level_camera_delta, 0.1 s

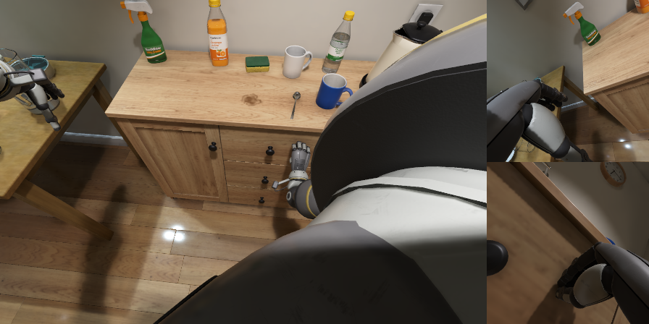R 193 665 510, 11 41 91, 5 -91 41, 0, tips 12 32 105, 17 43 104, 4 44 103, -11 48 102, -23 49 92. L -400 331 356, -1 100 4, 37 4 -93, 81, tips 13 10 103, 18 -89 104, 3 -89 105, -11 -90 102, -24 -88 86. Camera 1352, 0 83 55, 100 0 0

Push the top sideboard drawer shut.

R503499512500500500512t500500500i501513504m499513506r500502501l500501500 L500501502500500500500
